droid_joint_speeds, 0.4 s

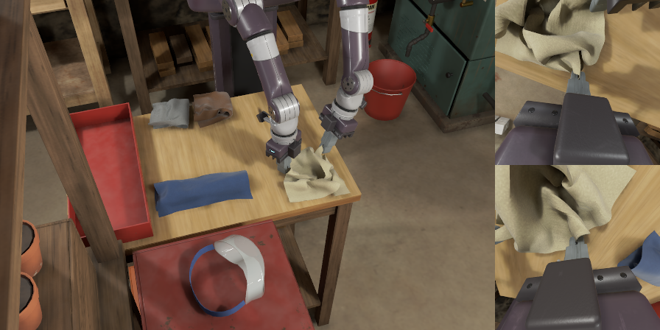R joints -13 94 -10 53 3 44 -24, 575 -61 814, -2 3 -100, 57 -82 -4, 3. L joints -6 71 20 56 33 34 -95, 552 68 833, 3 -31 -95, -96 -29 6, 2. Torso joints 816. Base. Camera 1491 -367 1874, -66 15 -74, 24 97 -3

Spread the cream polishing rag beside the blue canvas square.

[0.05, -0.52, 0.11, 0.60, 0.10, -0.22, 0.17, 0.99, -0.01, -0.35, 0.06, 0.25, -0.19, -0.01, -0.07, 1.00, 0.000, 0.000, 0.000, 0.000]
